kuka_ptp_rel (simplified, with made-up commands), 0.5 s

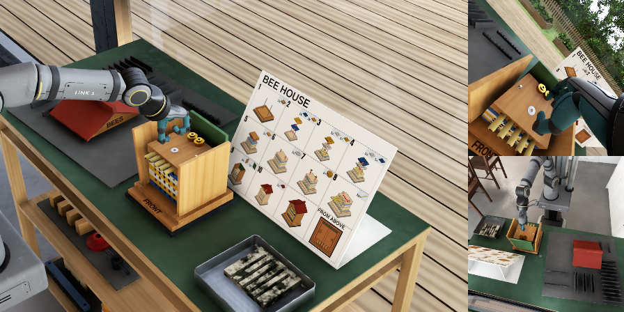R joints 31 12 20 98 8 35 -19, 543 -74 189, 0 0 -100, 100 2 0, 16, tips 13 19 90, 14 59 91, 5 37 62. Torso joints 496. Base. Camera -181 -1167 1131, 51 61 -60, 78 -63 1

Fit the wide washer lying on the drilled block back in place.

PTP_REL {A1 -0.60, A2 1.41, A3 -0.27, A4 3.20, A5 -0.43, A6 -4.69, A7 0.38}
GRIP(16.4)
